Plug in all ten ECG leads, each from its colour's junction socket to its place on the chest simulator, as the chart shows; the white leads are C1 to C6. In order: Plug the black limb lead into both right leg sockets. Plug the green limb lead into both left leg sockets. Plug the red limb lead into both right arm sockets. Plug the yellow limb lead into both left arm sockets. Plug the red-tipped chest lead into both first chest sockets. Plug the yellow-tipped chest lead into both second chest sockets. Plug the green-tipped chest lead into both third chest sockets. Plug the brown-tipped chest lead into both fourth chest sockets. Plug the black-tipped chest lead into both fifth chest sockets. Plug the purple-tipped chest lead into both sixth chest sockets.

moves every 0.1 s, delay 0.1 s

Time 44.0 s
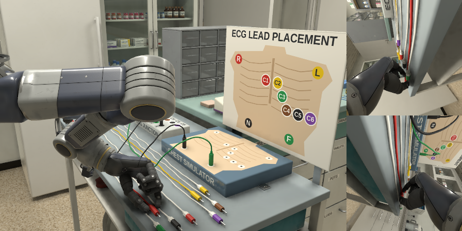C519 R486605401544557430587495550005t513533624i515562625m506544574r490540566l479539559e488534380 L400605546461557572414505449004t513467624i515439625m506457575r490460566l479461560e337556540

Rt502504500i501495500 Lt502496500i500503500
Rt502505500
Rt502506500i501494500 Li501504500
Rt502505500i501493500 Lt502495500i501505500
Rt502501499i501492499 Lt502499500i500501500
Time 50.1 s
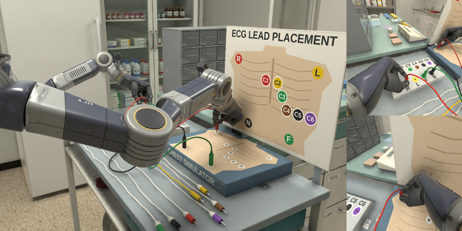C519 R535587492473582551588500548000t514538625i517558627m507545563r490542556l478542551e485557387 L472587539526578443410499457000t514464624i516441625m506456567r490458559l479460554e368579533

Lt501494498i500506498m501500500r499500500
Lt501493498m500499499r500500499l500500499
Lt501496499i501503499
Rt502514495i501483494r500501500 Lt501494499i501505499
Rt503519493i503479492 Lt501493498i501506498
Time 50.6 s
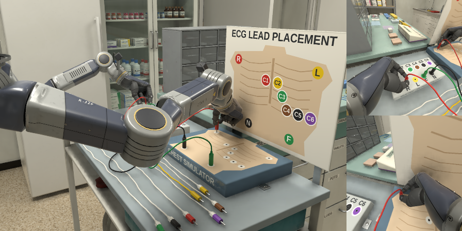C519 R535587492473582551588500548000t514538625i517558627m507545563r490542556l478542551e485557387 L473587539526578443410498457001t514464624i516441625m506455566r490458559l478460553e368579533

R499501500t503520493i503479492 Li501507498m500500499r500499499
R499502500 L500502499t501492498i501508498m500500498l500499499
R499503499i500479491 L500503499t501493498i501507498r500499499
R499504499 L499504499t501492498i501508498r500500499
R500505499 L499504499t500490497i501509497m500500499r499500499l500500499
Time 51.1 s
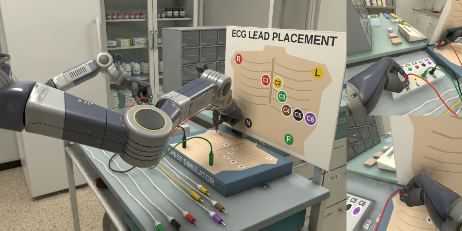C519 R535587492473582551588500548000t513538625i516557626m507545562r490543556l478542551e485558387 L473588539526578443410499457000t515464624i516442625m506455564r490457558l478459552e368579532

R500505500 L500504500t500488496i501511496r499500499
R499506500i503481492 L500505500t501486495i502512495
L500503499t501485495i502513495m500500499r500499499
Lt502483494i503515494
Li502515494
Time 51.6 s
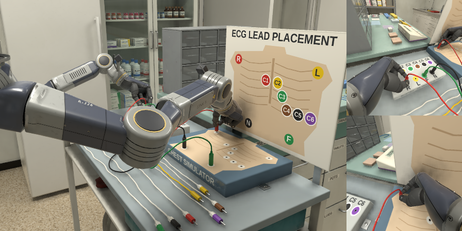C519 R536588492473582551588499548000t515538625i516556626m507545562r490543556l478542551e485558387 L472589539526578443410499457000t514463624i516442625m506455563r490457556l478459551e368580532

hold
Lt501484494
hold
Rt501516495i503486495 Lt501488496i502511496
R499501499t500505499i501495499 L500500499t500496499i500504499
R499498500t500499500i500501500 L500498499t500501500i500499500
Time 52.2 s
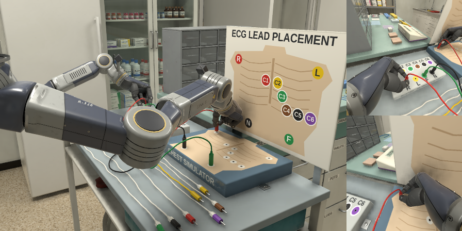C519 R536588492473582551588499548000t515537625i516556626m507545562r490543556l478542551e485558387 L473589539526578443410499457000t515463624i516442625m506455563r490457556l478459551e368580532

R499495501t500498500i499502500 L500495498501500500500t500502500i500498500
R498493501t500497499i499503499 L500492498503501501500
R497490501t500496499i499504499 L499490498505502501500
R497490501500501500500t501496499i499504499m500499505r500499502l500499504 L499490497505501501500
R498494501t501498500i500502500m500499504r500498506l500499503 L500493498t501501500m500500502r500501502l500500501
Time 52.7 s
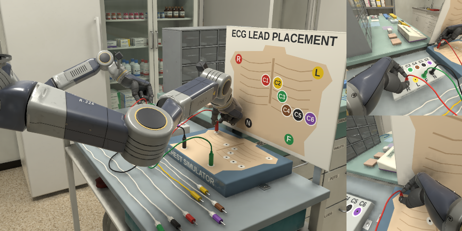C519 R535586493473582550588500548004t514534625i516560626m507545562r490543556l478542551e485557387 L473586539524581446409499458003t514466624i516440625m506455563r490457556l478459551e369578533

Rt501500500m500499508r500500505l501498506 L500497499m500503504r500502506l501501504
Ri500499500m500500505r500500502l500499503 Lt500502500i499499500m500501507r500501504l500501503
Rt500501500m500501504r500500502l500500503 Lt500501500m500500504r500503504l501502505
Rm500500502r500500502l500500502 Lm500500503r500502504l501501504
Rm499500502r500500502 Lm500500502r500501505l501501504
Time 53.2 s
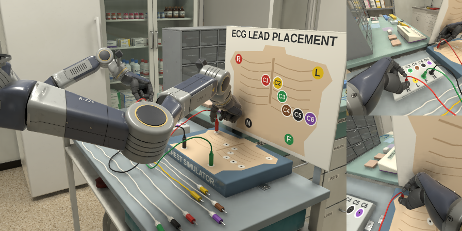C519 R535585494473582550588500547006t515532625i515562626m507544571r490541562l478540557e485556388 L473585539523582448409499458004t515467624i515439625m506457569r490459561l478460555e369577534

Rm499500502r500500502 Lm500500502
Rm500500502l501500501 Lm500500502
Rt500505500i500496500r500499502 Lt500497500i500503500m500499504l500500501
Ri501495500m500500501 Lt500496500i500504500
Rt500505500i501495500 L500499499t500496500
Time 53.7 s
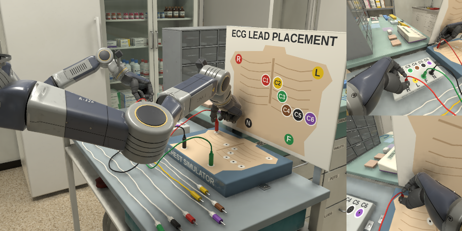C519 R535585493473582550588500547002t515535625i516560626m506544574r490541565l479539559e485556388 L473585539523582448409500458002t515466624i516440625m506457573r490460566l479461560e369577534

Rt501506498i501494498 Lt500498500
Rt500501500i500499500 Lt501492498i501508498m500500498r500500498l500500498
Lt500498499i500502499m500501500r501500500l501500500
Rt500503499i500497499 Lt501492497i502508497m500500499r500500498l501499499
Rt501509497i501491497m500500497r500500498l500500498 Lt502485494i503515494m500500497r500500497l501500497
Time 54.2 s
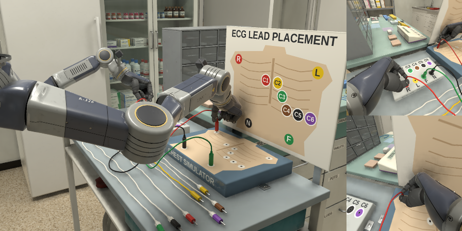C519 R535585493473582550588500547000t515537625i516557626m506544574r490540566l479539559e485556388 L473585539523582448409499458000t515462624i516444625m506457573r490460565l479461559e369577534

Rt501511496i502490496r500500497 Lt502482493i503517493m500500497l501500497
Rt501510497m500500497l501500497 Lm500500497r500500497l500500497
R499500498t501509497m500500497r500500497 L499500499m500500497r500500497l500500498
Rt501510497i501491497m500500497r500500497l501501498 Lm500500497l500500498
R499501499i501490497m500500497l500500498 L499501499m500500497r500500497l500499498
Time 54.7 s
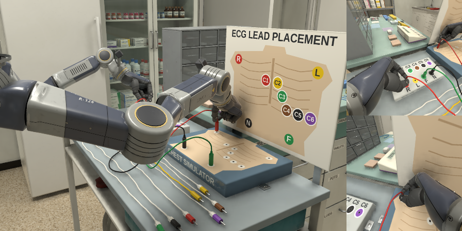C519 R535585493473582551588500547000t515539624i517555625m506544570r490540562l479540556e485556388 L473585539524582448409500458000t515461623i516446624m507456569r490460561l479461555e369577534

R500503499m500500497r500500497l500500498 L499504500m500500497l500499498
R500506499m500500497l500500498 L499506500m500500497r500499498l500499498
R500509499t500508498i501493498m500500497r500501497l500501498 L499509500m500500497r500499498l500499498
R500511499t500506498i501495498 L500511500
R500513499t500505499i501496499r500502499e500502501 L500513500
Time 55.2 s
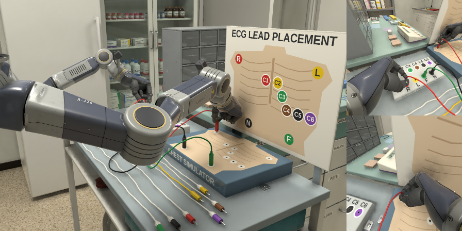C519 R535586493473582551588499547000t516539624i516555625m506544565r490541558l478541553e485557388 L473586539525582448409501458000t516460623i517446624m507456564r490459557l478459552e369578533

R500515499t499504499i500497499m500500501r500501501l500500501 L500515500500501501500m500499499r499498499l500499499
R500515499t498503499i500497499m500500503r500500503l500499502 L500514500
R500513500i500498499m500500504r500499503l501499503 L500514499
Rt498502499m500500504r500499503 L500514499
Rt498503499i500497499r500500502l500500502
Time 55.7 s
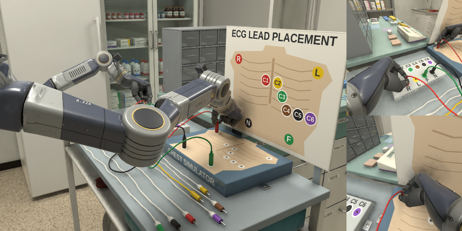C519 R535588493474581552588499547000t518538624i517555625m506544568r490541560l479540555e485558388 L473587539525581448409502459000t516460623i517445624m507455563r490458556l478458551e369579533

Rt498507498i500493498m500500501l500500501
Rt498508498m500500499r500501499l500500499
R499511499m500500498 L500512499r500499500
R499504499t498504499i501496499m500499500r499500500l501500500 L500505499t501489496i502511496m500500502r500500502l500501501
R500496498t498498500i500502500m500499503r500500502l500500502 L500496500t500499499i500501499m500503504r500501503l501502505
R502488493t498494500i499505500m500500505r500501503l500500503 L497488504t499506501i498494501m500501509r500502508l501502506e499490507
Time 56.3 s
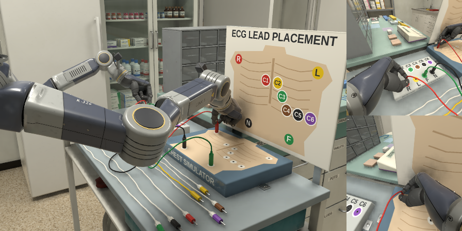C519 R535587493473582551588500547000t517538625i516556625m506543569r490541561l479540555e485558388 L473587539524582447409501459000t516461623i517445625m507455564r490457557l478459551e369579533

R503478486498500499500i499506500m500500504r500500502l500500503 L493479509502500501500t499507501i498493501r500501505
R500469479493500495500t499496500r500500502 L488473510508499503500m499499505r500500502
R496466475488500492500m500500501e506470487 L486471508514499506500r500500502l500500502
R491471471485500491500r500499501l500499501e505468484 L484474507516499508500t500501500m500500502
R488478468484500491500r500499501 L482478507516498508500r500500502l500500502
